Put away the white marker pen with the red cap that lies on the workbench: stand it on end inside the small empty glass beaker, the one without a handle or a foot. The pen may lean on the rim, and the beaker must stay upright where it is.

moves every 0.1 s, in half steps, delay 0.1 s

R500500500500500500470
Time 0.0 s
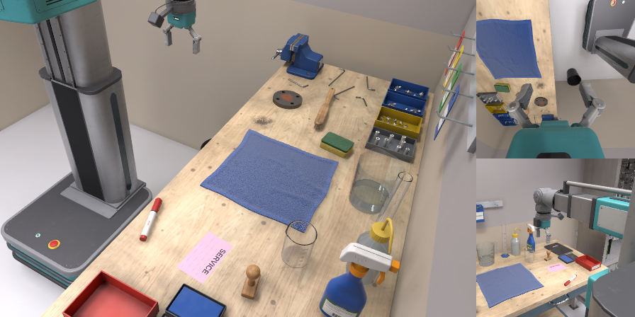C541 R470603473499600501411499545070e448554482

R498500482496498499500
R493500450489492498500
R486498416483486496500
R481496394476484496500
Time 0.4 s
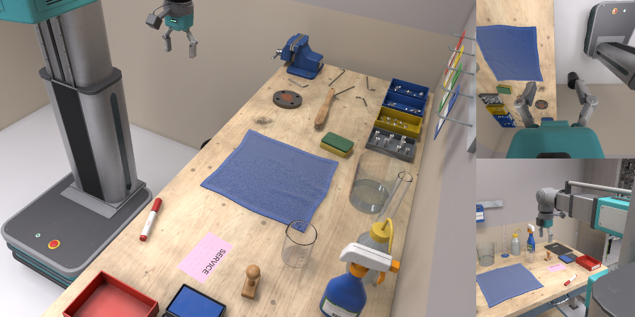C541 R469603465501600495409503541055e447554479

R475494385474482500500
R470492382472480503500
R466488381471480505500
R460486383472480506500
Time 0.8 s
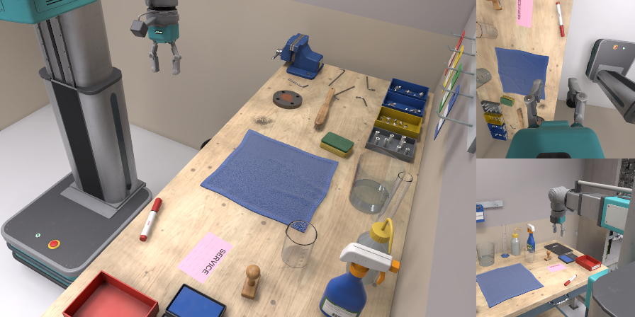C541 R463602440503597477404509527040e442554466

R463486404476482508500
R471488428481486507500
R483492460488492504500
R494496484
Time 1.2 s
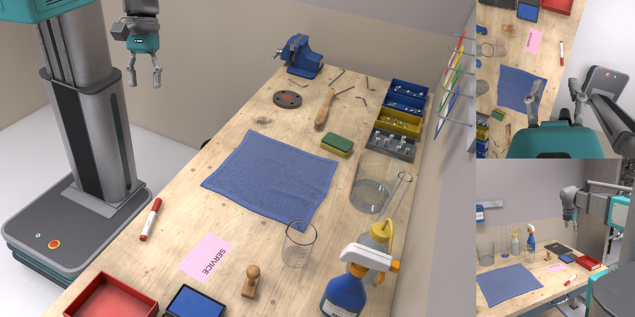C541 R456599421502593462401508514040e436554455

hold
hold
hold
R499502502
R499508502
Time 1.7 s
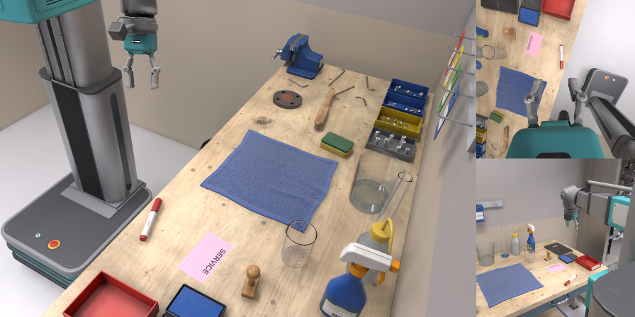C541 R456599420502592461401508513040e436554454

R500516500e500516500
R500526500e500526500
R500534500e500534500
R500540500e500540500
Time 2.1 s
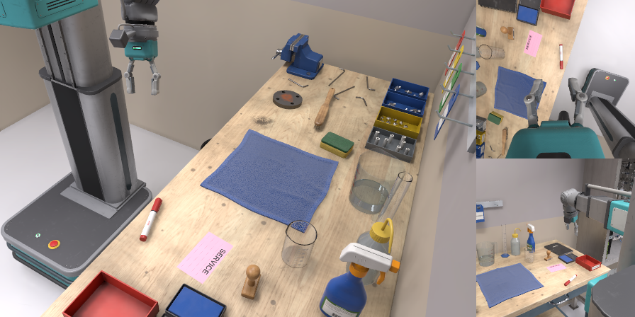C541 R456603421502592461401508514040e436558454

R500548500e499542497
R500554500e501544496
R500556500e501544496
R500556500e501544496
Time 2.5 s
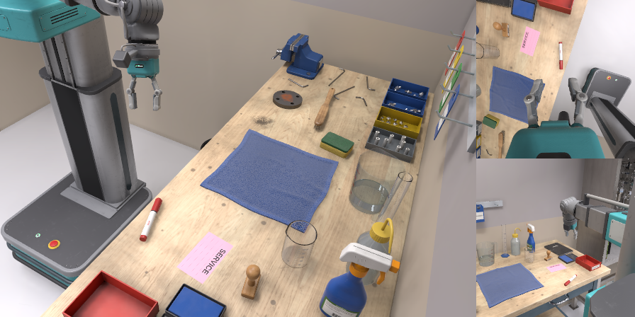C541 R456613421502593462401508514040e436567454

R500554500e500544500
R498554499e500544500
R498554499e500544500
R500554500e500542500
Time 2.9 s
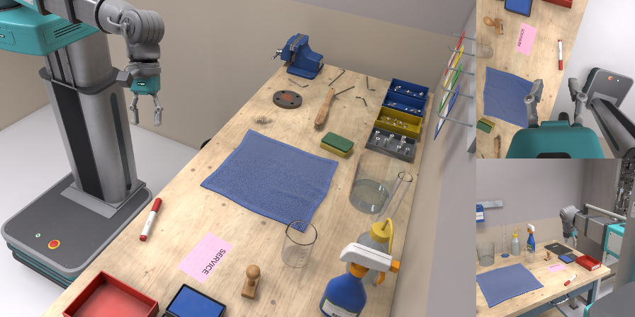C541 R456623421502593462401508514040e436577454

R500554500e500544500
R500554500e500544500
R500554500e501544498
R500554500e501544498
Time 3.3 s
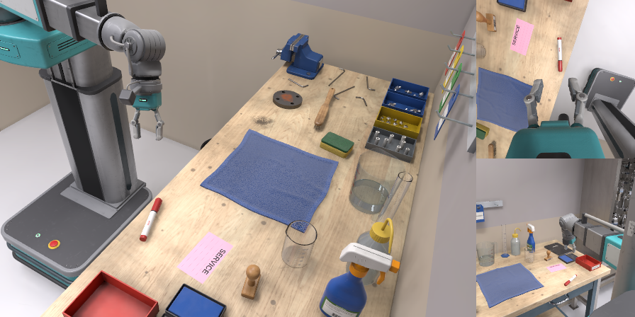C541 R456633420502593462401508514040e436587454

R500554500e501542498
R500554500e501544498
R500554500e500542500
R500552500e500544500
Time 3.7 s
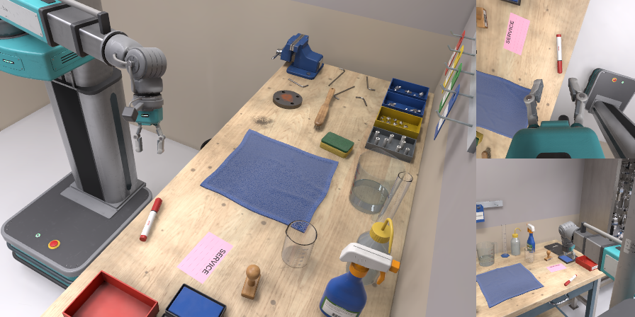C541 R456643420502593462401508514040e436597454

R500554500e500544500
R500556500e501544498
R500556500e501544498
R500554500e500544500
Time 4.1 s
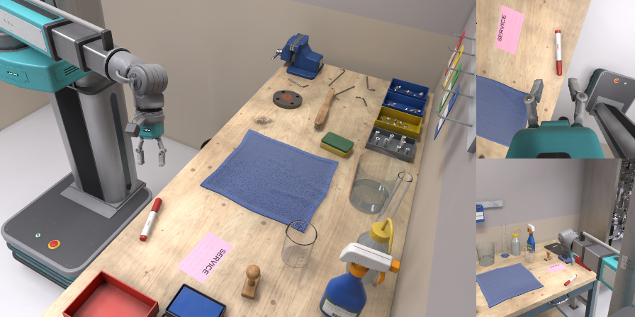C541 R456653421502593463401508514040e436607453

R500554500e500544500
R500554500e500542500
R500554500e500542500
R500550500e499544502
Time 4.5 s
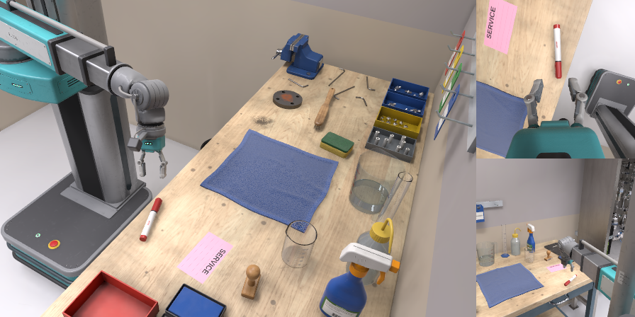C541 R456663420502593462401508514040e436617454

R500544500e499544504
R500534500e499536504
R500520500e499522502
R500508500e500508500
